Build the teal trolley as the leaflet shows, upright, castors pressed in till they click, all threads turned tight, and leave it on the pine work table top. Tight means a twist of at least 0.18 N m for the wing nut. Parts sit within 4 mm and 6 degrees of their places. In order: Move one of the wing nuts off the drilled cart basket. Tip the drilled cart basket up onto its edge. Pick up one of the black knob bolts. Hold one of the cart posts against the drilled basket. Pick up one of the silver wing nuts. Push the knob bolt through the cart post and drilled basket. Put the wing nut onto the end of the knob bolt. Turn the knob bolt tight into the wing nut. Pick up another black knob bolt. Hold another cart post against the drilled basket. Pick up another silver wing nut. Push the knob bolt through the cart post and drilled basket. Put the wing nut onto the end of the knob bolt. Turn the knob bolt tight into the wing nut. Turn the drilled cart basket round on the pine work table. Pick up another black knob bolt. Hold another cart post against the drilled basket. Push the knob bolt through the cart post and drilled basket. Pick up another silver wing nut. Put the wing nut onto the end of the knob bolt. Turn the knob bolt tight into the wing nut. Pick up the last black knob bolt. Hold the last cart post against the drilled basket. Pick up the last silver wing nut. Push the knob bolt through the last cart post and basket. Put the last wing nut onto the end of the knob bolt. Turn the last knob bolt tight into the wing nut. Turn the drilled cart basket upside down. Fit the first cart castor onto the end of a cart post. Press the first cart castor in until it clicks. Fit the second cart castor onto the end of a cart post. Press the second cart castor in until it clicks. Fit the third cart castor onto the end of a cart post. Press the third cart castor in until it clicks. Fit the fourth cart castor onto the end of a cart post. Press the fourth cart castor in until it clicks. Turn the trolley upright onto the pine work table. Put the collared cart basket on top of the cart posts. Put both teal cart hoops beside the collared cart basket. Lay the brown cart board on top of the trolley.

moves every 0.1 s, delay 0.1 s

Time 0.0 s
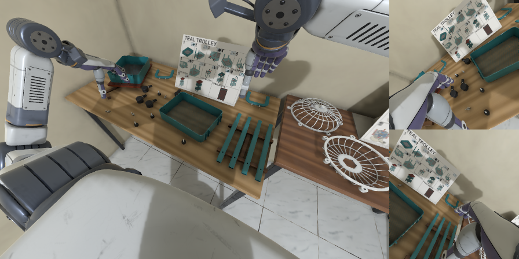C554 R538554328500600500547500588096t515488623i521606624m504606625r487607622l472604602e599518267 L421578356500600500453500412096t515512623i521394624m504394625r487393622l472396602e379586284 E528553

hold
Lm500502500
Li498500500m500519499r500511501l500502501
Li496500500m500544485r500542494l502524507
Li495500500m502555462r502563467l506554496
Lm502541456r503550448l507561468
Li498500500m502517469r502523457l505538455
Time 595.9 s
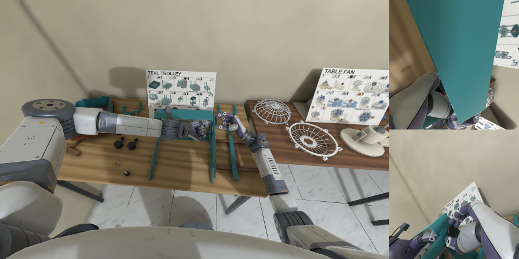C550 R528615357400501507505450586025t515527625i524567625m506567625r490540566l479539559e579630252 L517616354592497540507403477000t517461625i517449626m506455562r490457556l478458551e402564309 E505549

R498500500510499501500
Rm500501500
hold
Rt500502500m500500501
Rt500506500i500496500m500496501 Lt499484494
hold
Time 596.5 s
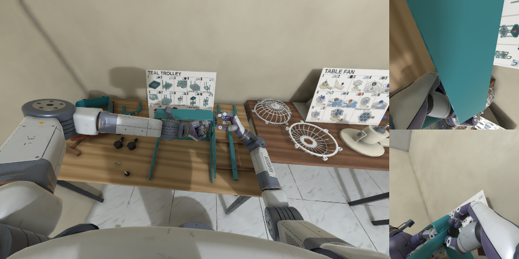C550 R528615357400500506505438578022t515528625i524566625m506565625r490540566l479539559e572630256 L516616354592497540507403477000t517461625i517449626m506455562r490457556l478458551e402564309 E505549

R499500499t500501500i500496500m500495500
Ri500495500m500495500
Rm500499500
Ri500495500
Ri500495500m500501500
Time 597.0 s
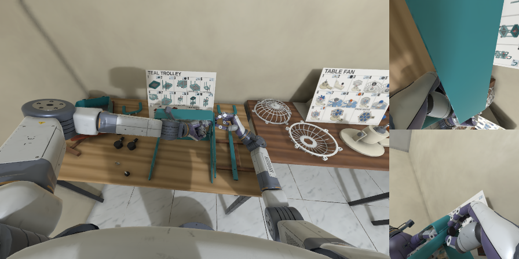C550 R528615357400500506505438578017t515528625i524560625m506561625r490540566l479539559e572630256 L516616354592497540507403477000t517461625i517449626m506455562r490457556l478458551e402564309 E505549

Rt501504499i499499500m500499500
Rt501509498i499498499m500496499r500500499
Rt501513497i498497498m500494498r500500497l500500497
Rt501513497i499495498
Rr500500497l501500497
Rr500500497l501501498
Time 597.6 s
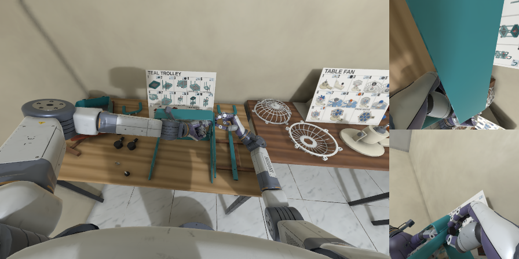C550 R528615357400500506505438578014t514530625i524559625m506561625r490540562l479540556e572630256 L516616354592497540507403477000t517461625i517449626m506455562r490457556l478458551e402564309 E505549

Rl501501498
Rr500501497l500500498
Rl500500498
R499500500492500501500
R499500500480500501500r500501498l500501498
R499500500469500502500e533496485
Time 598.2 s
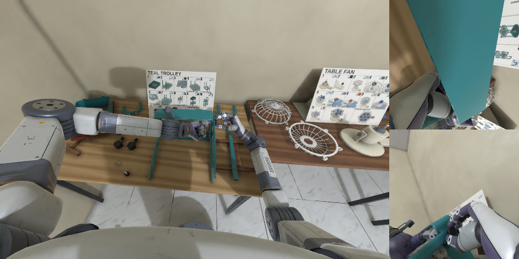C550 R528615357400500506505441581014t514530625i524559625m507561625r490541559l478540553e573630255 L516616354592497540507403477000t517461625i517449626m506455562r490457556l478458551e402564309 E505549

R499501500463500502500t505512497r500501498
R499501500461500503500t508512497m499492497l500501499
R498501500464500503500
R498501499470500502500t511511497r500501499e550467510
R499500499483500501500
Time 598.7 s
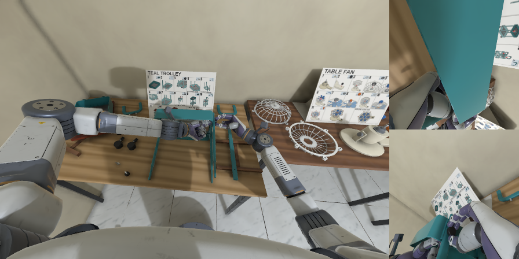C550 R527615357400500506506506600013t509532624i524558625m506561626r490542556l478542551e602619253 L516616354592497540507403477000t517461625i517449626m506455562r490457556l478458551e402564309 E505549

R499500499494500500500
hold
hold
Rt512513497i498494498m499490496
Rt512516496i498492497m499489495
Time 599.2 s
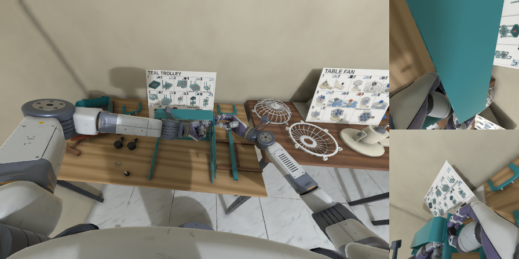C550 R528614357400500506506515599013t510532624i524558625m506562626r490542556l478542551e605617254 L516616354592497540507403477000t517461625i517449626m506455562r490457556l478458551e402564309 E505549

Rt513516495
R499501500t508516495m500488495
Rt507516495
hold
R499501500497500500500
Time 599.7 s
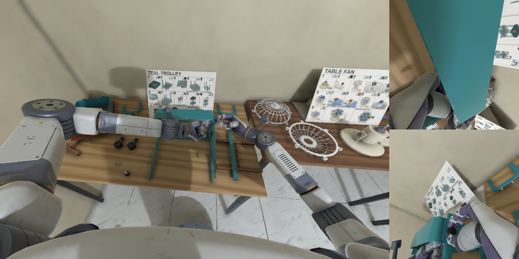C550 R528614357400500506506515599013t515532624i524558625m506562626r490542556l478542551e605617254 L516616354592497540507403477000t517461625i517449626m506455562r490457556l478458551e402564309 E505549

R498501500488500501500
R498500500477499501500
R498501499467499501500e532453525
R499502499461500502500
R499503498463500502500t500513496i498496499
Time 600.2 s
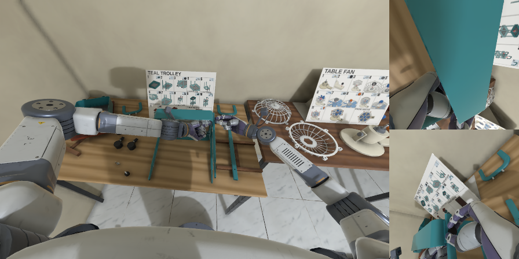C550 R527614358400500506505544590010t519534624i524555624m506562625r490542556l478542551e614604260 L516616354592497540507403477000t516461625i517449626m506455562r490457556l478458551e402564309 E505549

R499503498467499501500t496509497i499498499m499487494
R500503498478499500500t494511496i499498499m499490496
Rt496512496
R499502497t496511496
L500500503500499500500
